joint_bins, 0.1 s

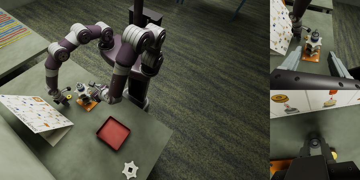R joints 10 69 24 58 0 30 -14, 521 -273 33, -1 0 -100, 6 -100 0, 31. L joints -1 10 43 98 -108 -59 -147, 394 -1 335, -1 -82 -58, -100 2 -1, 71. Torso joints 801. Base. Camera 585 408 1001, -45 -27 -85, -57 82 4

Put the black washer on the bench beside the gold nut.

128 132 127 125 128 128 128 0 128 128 128 128 128 128 128 193 128 128 128 128
